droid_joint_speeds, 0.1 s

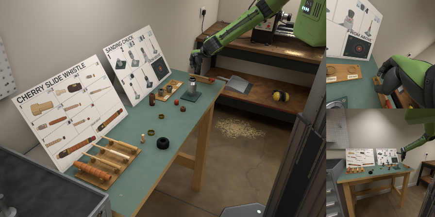R joints -35 55 94 -67 111, 235 -596 109, -2 -19 -98, 14 -97 18, 25, tips 15 27 124, 24 66 125, 6 67 125, -9 40 66. Torso joints 944. Base. Camera 687 692 741, -18 -82 -55, -98 20 2

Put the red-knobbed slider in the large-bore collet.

[0.87, -0.31, -0.97, -0.94, 0.35, 0.76, 0.000, 0.050, 0.000, 0.000, -0.010, 0.000, 0.000, -0.028, 0.000, 0.000, 0.000, 0.000, 0.000, 0.000, 0.000, 0.00]
